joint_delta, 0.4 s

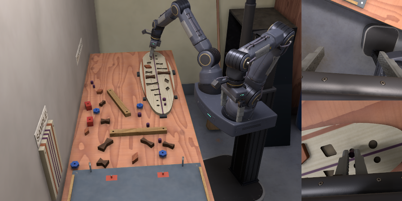R joints 50 26 -30 84 24 46 -60, 253 -687 58, 21 -12 -97, -48 -88 0, 11. L joints 23 -8 -1 90 -18 90 -26, 299 433 309, 0 0 -100, 0 -100 0, 110. Torso joints 532. Base. Camera 946 1376 1080, -26 -80 -54, -95 33 -2

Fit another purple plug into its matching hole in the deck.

R502504502501502495498489 B500500500
